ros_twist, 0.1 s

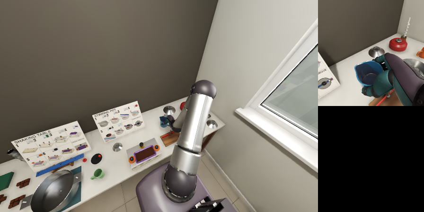R 508 -188 222, 52 40 -76, 60 -80 -1, 70, tips 14 9 125, 21 97 127, 4 90 126, -13 87 122, -28 91 108. Base. Camera 14 114 990, 63 -32 -71, -46 -89 0

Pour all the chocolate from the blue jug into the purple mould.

twist: {linear: {x: 0.162, y: -0.172, z: -0.108}, angular: {x: -0.01, y: -0.04, z: -1.24}}
gripper: {position: 0.055}
thumb: {thumb_x: 0.000, thumb_y: 0.000, thumb_z: 0.000}
index: {index_x: 0.000, index_y: 0.000, index_z: 0.000}
middle: {middle_x: 0.000, middle_y: 0.000, middle_z: 0.000}
ring: {ring_x: 0.000, ring_y: 0.015, ring_z: 0.000}
little: {little_x: 0.000, little_y: 0.000, little_z: 0.000}
cmd_vel: {linear: {x: 0.000, y: 0.000}, angular: {z: 0.00}}
